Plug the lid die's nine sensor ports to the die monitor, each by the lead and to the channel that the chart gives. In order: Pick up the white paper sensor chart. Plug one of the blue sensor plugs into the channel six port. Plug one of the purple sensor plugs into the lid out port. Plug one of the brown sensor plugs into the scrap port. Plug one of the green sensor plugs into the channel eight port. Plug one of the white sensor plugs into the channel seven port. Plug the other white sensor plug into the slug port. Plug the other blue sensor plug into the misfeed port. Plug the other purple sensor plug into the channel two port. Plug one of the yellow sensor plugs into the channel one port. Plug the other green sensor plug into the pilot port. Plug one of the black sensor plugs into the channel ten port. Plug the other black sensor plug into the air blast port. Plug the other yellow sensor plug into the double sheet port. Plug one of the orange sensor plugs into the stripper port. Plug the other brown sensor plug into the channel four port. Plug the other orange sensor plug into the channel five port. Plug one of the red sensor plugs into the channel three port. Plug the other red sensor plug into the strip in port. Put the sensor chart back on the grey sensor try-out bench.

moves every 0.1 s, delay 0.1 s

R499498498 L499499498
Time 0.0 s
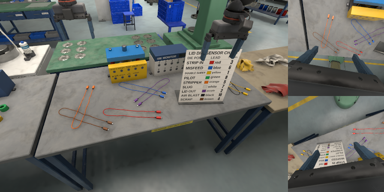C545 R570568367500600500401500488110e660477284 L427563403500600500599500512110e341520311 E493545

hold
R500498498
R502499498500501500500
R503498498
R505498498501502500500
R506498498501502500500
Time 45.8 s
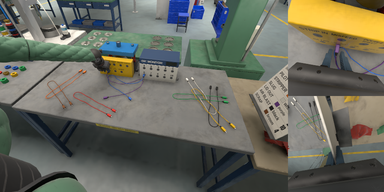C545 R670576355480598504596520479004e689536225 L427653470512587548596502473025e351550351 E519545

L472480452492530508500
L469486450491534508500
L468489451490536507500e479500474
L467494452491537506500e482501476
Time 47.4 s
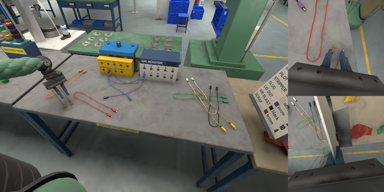C545 R671576355480598504596520479004e690537227 L375652398533589470439496421025e317557302 E519545

L490517486499508496500
L497508494500504498500
L499501497
hold
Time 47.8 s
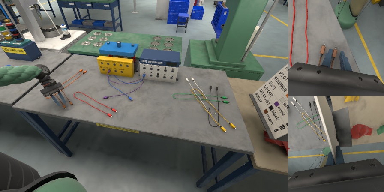C545 R671576355480598504596520479004e690537227 L371660391535586463427500431025e317557302 E519545

hold
L500498499
hold
L501498499
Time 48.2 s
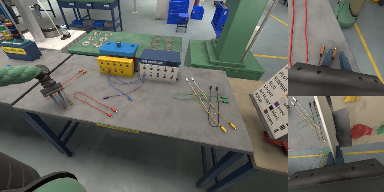C545 R671576355480598504596520479004e690537227 L371660391535586463427500432025e317557302 E519545

hold
L501498499
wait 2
L499503501
L498509502501501501500
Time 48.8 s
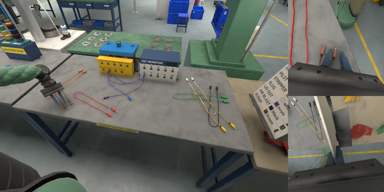C545 R671576355480598504596520479004e690537227 L371660391535586463427500432025e317557302 E519545

L499513501
L500512500500501501500
L500507499
hold
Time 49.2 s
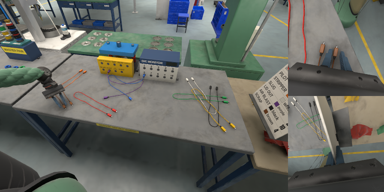C545 R671576355480598504596520479004e690537227 L370665392534587463426500432025e318557305 E519545

L500499498
L501498498500500500497
hold
L500498499500500500497
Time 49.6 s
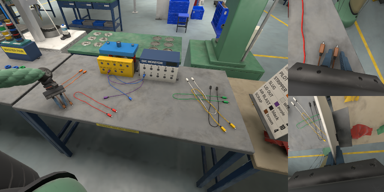C545 R671576355480598504596520479004e690537227 L370666392533587463426500433023e319557305 E519545

hold
L500498499500500500497
hold
L500498499501500500497
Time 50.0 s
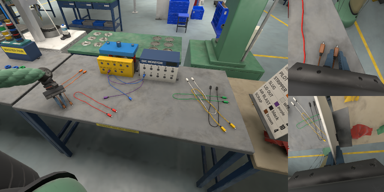C545 R671576355480598504596520479004e690537227 L370666392533587463426499433017e319557306 E519545

hold
L500498498500500500497
hold
hold
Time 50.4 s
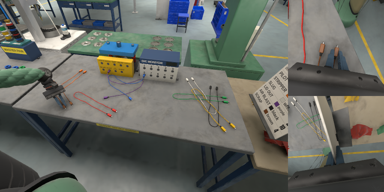C545 R671576355480598504596520479004e690537227 L370666392533587463426500433013e318557305 E519545

hold
L503491501501497501494
L505483504501494502494
L510470507501488503494
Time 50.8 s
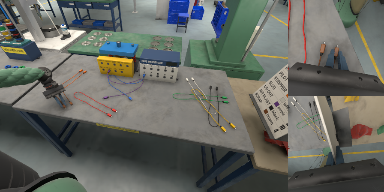C545 R671576355480598504596520479004e690537226 L371664393534587465428499431012e318557305 E519545

L514458511502483503500
L517448514502479504500
L519443515502476504500
L521443516502475503500e499500494
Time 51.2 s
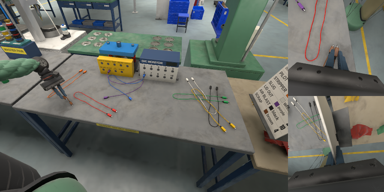C545 R671576355480598504596520479004e690537227 L376647398536590475448498415012e316557299 E519545

L522444518502475501500e500501498
L525446521501474501500e503501503
L527450523501473500500
L533457527501472500500
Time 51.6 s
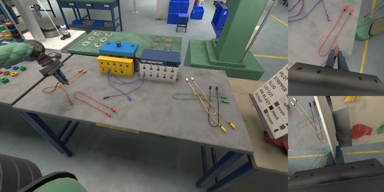C545 R671576356480598504596520479004e690537227 L386625406540591492482499402012e314557295 E519545

L537466531501470500500
L543478534501471500500
L545489537501471500500
L546502538501472500500
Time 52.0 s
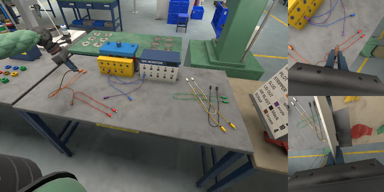C545 R671576356480598504596520479004e690537227 L402614420539591509523500403012e317555302 E519545

L545511538501473500500
L544520536501474500500e528490550
L543525534502474500500e530489550
L540530532502475500500
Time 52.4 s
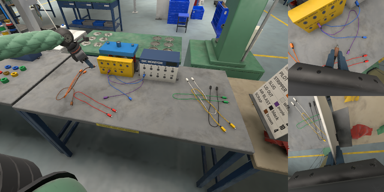C545 R671576355480598504596520479004e690537226 L420620435533591523558500418012e325551319 E519545

L539534532503476500500
L537538531503477499500
L536539530503478499500
L534540530503478499500e546504550
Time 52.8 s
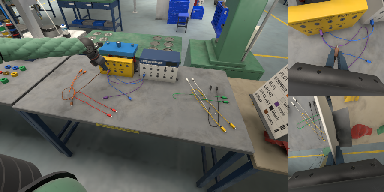C545 R670576355480598504596520479004e689537226 L436634449524590536582501442012e337549336 E519545

L534539530504478498500
L530536528505480498500
L526534525504482498500
L516526518503487498500
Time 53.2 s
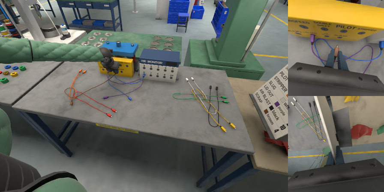C545 R670576355480598504596520479004e689536225 L450650461514588546595501468012e353552353 E519545

L509518511503492499500
L502508505502496499500
hold
L498499499
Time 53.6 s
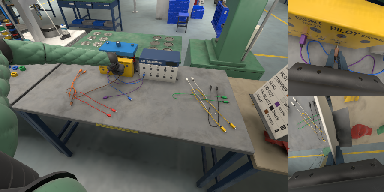C545 R670576354480598504596520479004e689536225 L453656465511586549598500479012e361556359 E519545

hold
L499500499
hold
L498500499
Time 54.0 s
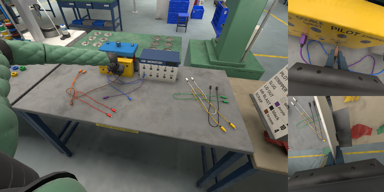C545 R670576355480598504596520479004e689536225 L453656465511586549598500479012e361556359 E519545

hold
hold
hold
L498499499
hold
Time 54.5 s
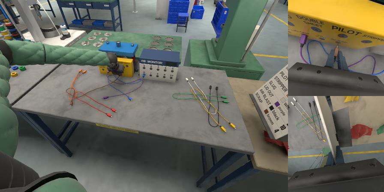C545 R670576355480598504596520479004e689536225 L453657465511586549598500479012e361556359 E519545

L499499500
L500498502
L500498505501500500500e515500511
L501499508
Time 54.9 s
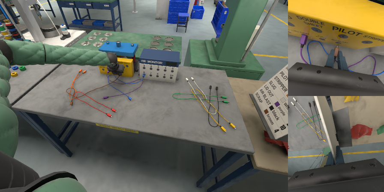C545 R670576355480598504596520479004e689536225 L453657466511586549598500479012e361557359 E519545

L501499509
L501499510
L500499510
L500500509
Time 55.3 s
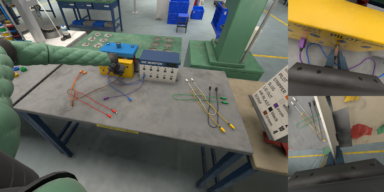C545 R670578355480598504596520479004e689537226 L454658469511586549598500478012e364558361 E519545

hold
hold
L498500501
L497500497
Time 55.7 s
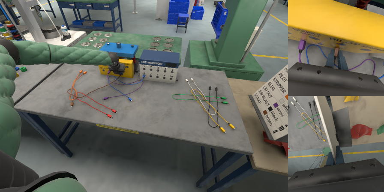C545 R670578355480598504596520479004e689537227 L454658470511587549598500479012e365558362 E519545

hold
hold
hold
L499498498500500500500
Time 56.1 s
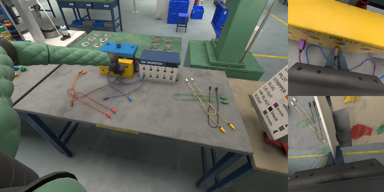C545 R670578355480598504596520479004e689537225 L454658469511586550598500479012e363558360 E519545

hold
hold
hold
L499498499
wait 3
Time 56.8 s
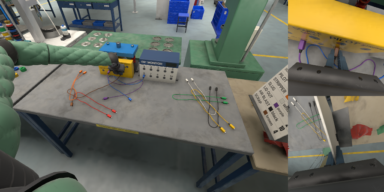C545 R670578354480598504596520479004e689537225 L454658469511586550598500479012e364558361 E519545

L499498498500500500513
hold
hold
hold
L499498499
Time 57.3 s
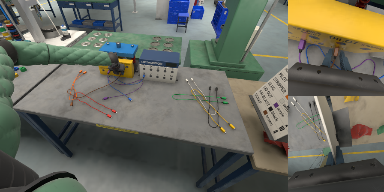C545 R670578355480598504596520479004e689537225 L454658469511586550598500479025e363558361 E519545

L501493497500502501500
L506486494499505502500
L520480489498508502500
Re499501510 L536478485498511503500e519492513
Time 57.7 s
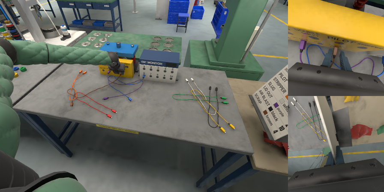C545 R670578355480598504596520479004e689537225 L455656468511586549597502476025e363557360 E519545

L549481481498513503500e526491518
Re498499512 L556484480499514503500e533493522
L560487480498514503500e537497523
L559488482498513503500e540498523
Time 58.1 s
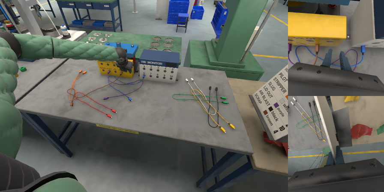C545 R670577355480598504596520479004e689537226 L474648461516588545591505459025e370552365 E519545

L561491482498514502500e543497523
L559492482499514502500e544498522
L560492482498514502500e545501521
L558494482498513502500e547503520
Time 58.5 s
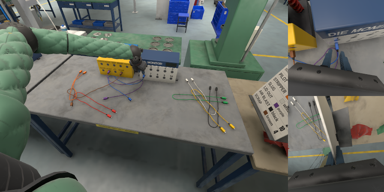C545 R670577354480598504596520479004e689537225 L499645454521590539581507442025e383550372 E519545

L560495482498514501500e549502519
L559496482498514501500e549503517
L560496482498514500500e551506516
L561497481498515500500e551508514
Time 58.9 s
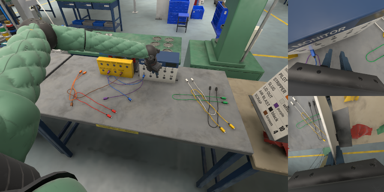C545 R670578354480598504596520479004e688537225 L523643447525591532568507427025e399549379 E519545

L561498480498515500500e554510513
L559498481498514499500e553512511
L560499480498515499500e554514509
L558500481499514499500e554516507
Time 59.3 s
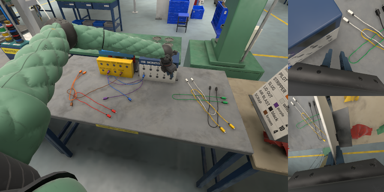C545 R670578354480598504596520479004e688537225 L549643439531592523551505414025e418551383 E519545

L558501479499514498500e554517505
L558502479499514498500e556519503
L559503479498514498500e556522500
L559505478499514497500e557526498
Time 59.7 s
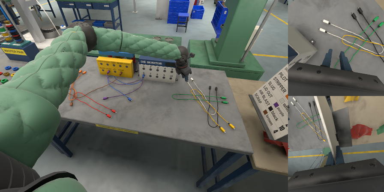C545 R669578355480598504596520479004e688537225 L573644431536592515533502406025e436555385 E519545

L558505479499514497500e556526495
L559506478499514497500e561527493
L557508478500513497500e559529490
L558509477500513496500e561531487
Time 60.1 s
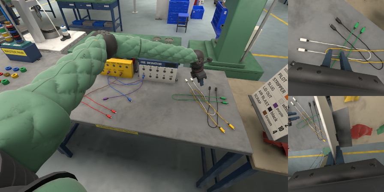C545 R669578354480598504596520479004e688537225 L597648423541591505514499401025e456563384 E519545

L556512478500513495500e561532484
L554516478500512495500e561535480
L547520480501511496500e556537477
L539523483501510496500e552536476
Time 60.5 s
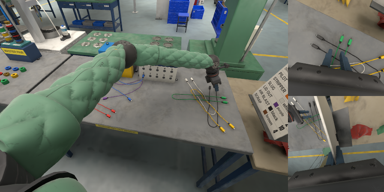C545 R669577354480598504596520479004e687536225 L621653414546589496495498400025e476572379 E519545

L525521489501507497500
L513515494501504498500
L503506498
L499500499500500499500
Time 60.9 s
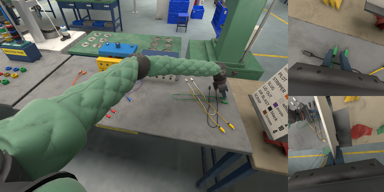C545 R668578355480598504596520479004e687536225 L633662409548587491484499401025e488581373 E519545

L498497499500500499500
hold
hold
hold
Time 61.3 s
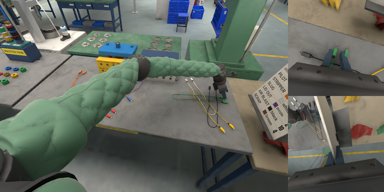C545 R668578355480598504596520479004e687536225 L633663409549587491483499401025e488582373 E519545

hold
L498497499
L498496499
hold
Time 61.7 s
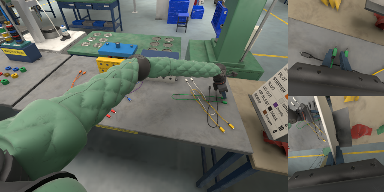C545 R669578355480598504596520479004e687536225 L633663409549587491483499401025e488582373 E519545

hold
hold
Re498506512 L499503500501503500500
L500509501501506500500
L499513500
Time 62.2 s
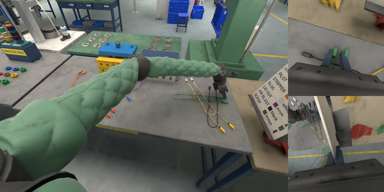C545 R669577355480598504596520479004e687536225 L633662409549587491482500402025e489582373 E519544

L500509500
L498506499
hold
hold
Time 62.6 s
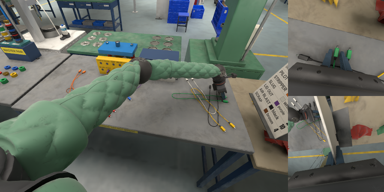C545 R669576354480598504596520479004e687535225 L634666409548587489478500402025e490585371 E519545

L498497500500500500475
hold
hold
hold
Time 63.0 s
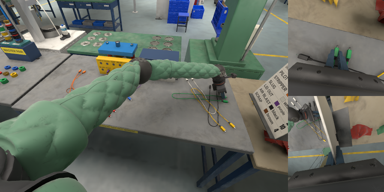C545 R669575355480598504596520479004e687535225 L634666409548587489478500402012e490585372 E519545

hold
hold
L496491500500499500500
L492482501500497501500
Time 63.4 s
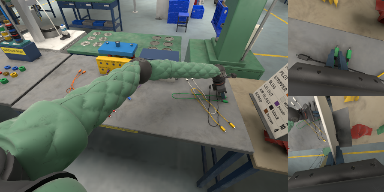C545 R669575355480598504596520479004e687535225 L633666409548587489478500402012e490585372 E519545

L486466503500493502500e498479506
L481454504500490503500e490470509
L475445506500488503500e484465511
L471441507499487503500e481463511
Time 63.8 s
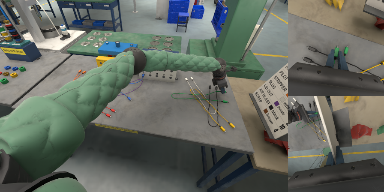C545 R668576355480598504596520479004e687536225 L628652411547588494489499401012e484576376 E519545

L468441508499486503500e481461510
L466443509500485503500e479462508
L463446511500484503500e476464507
L458450512500483503500e475466505
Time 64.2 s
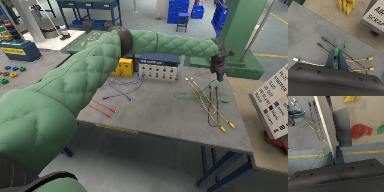C545 R669576355480598504596520479004e687536225 L615630415544590504510499401012e470557382 E519545

L452456514500481502500e470469504
L448462515500480502500e466472502
L441475517500479502500e465480502
L438488517500479502500e464487501
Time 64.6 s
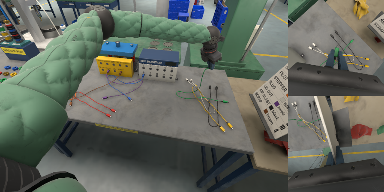C545 R669576355480598504596520479004e687535225 L596613421539591515536500407012e454540384 E519545

L439503518500479501500e465494500
L440515518501480500500e468502500
L443522518501480500500e472508500
L443527518502480500500e474512500
